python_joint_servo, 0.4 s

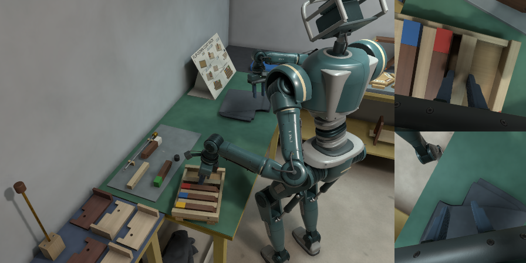R joints 66 10 -72 83 -104 103 -102, 428 8 141, -19 3 -98, 14 99 0, 40. L joints -51 19 59 123 -134 84 20, 118 551 59, 16 20 -97, 77 -64 0, 24. Torso joints 423. Base. Camera -663 980 989, 70 -38 -60, -50 -87 -3
right.servo_j([1.161, 0.176, -1.249, 1.456, -1.819, 1.793, -1.785])
right.gripper.move(0.040)
left.servo_j([-0.889, 0.335, 1.033, 2.155, -2.336, 1.473, 0.346])
left.gripper.move(0.024)
torso.move(0.423)
base.move(0.000, 0.000, 0.000)

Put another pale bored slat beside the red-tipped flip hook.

left.servo_j([-0.886, 0.319, 1.018, 2.147, -2.352, 1.445, 0.337])
left.gripper.move(0.000)
